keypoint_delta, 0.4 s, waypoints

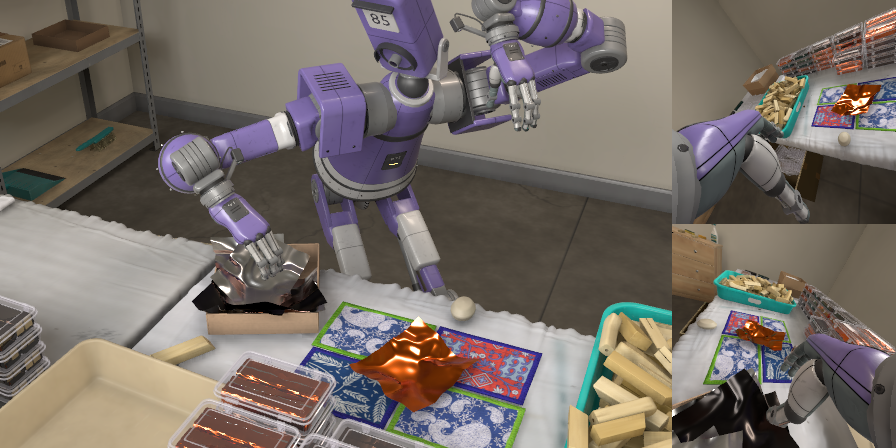R -142 850 1260, 22 97 9, 63 -7 -78, 57, tips 15 11 124, 21 83 125, 4 83 125, -12 84 122. L 328 668 1499, 0 100 0, -35 0 94, 96, tips 15 12 123, 21 -106 124, 4 -106 125, -13 -107 122. Camera 1018, -1 52 85, 100 1 0

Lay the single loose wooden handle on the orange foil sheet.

R489518465492501491490502501t500500500i500500499m500500500r500500500 L500500500
